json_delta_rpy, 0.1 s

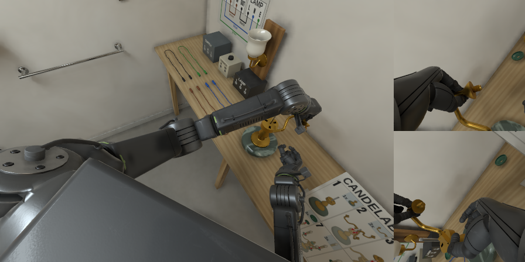R 503 -131 1010, 85 52 -1, 45 -74 -50, 14, tips 14 21 91, 14 58 92, 5 37 62, -8 34 55, -18 33 50. L 583 -142 1073, 24 -7 -97, -63 75 -21, 0, tips 14 -39 102, 20 -40 105, 4 -35 101, -8 -36 47, -18 -35 43. Base. Head 26 57. Camera 116 29 1539, 49 24 -84, 43 -90 0

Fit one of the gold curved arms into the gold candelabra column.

{"right": {"position": {"x": 3.6, "y": 1.7, "z": -0.4}, "rotation": {"roll": -0.2, "pitch": -0.1, "yaw": 0.0}}}
